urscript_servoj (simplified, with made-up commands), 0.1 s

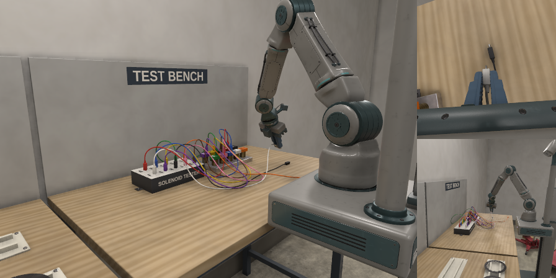R joints 14 30 -12 121 -57 27 -51, 451 -286 103, 1 -52 -85, -98 16 -11, 11. Torso joints 557. Base. Camera -201 786 377, 70 -69 -20, -70 -71 -1
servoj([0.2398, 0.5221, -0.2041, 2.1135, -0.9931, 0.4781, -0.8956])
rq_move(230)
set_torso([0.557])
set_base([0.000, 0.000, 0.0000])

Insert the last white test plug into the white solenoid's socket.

servoj([0.4413, 0.4888, 0.0104, 1.9954, -0.6729, 0.5614, -1.1954])
rq_move(255)
set_base([0.000, 0.000, 0.0001])
